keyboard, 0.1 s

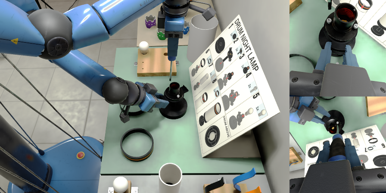R 63 474 562, -1 100 0, 12 0 99, 30. L 28 673 514, 61 71 36, 50 0 -87, 28. Base. Camera 1554, -4 78 62, 100 5 0

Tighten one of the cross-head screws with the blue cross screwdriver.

R> x10 L> x28
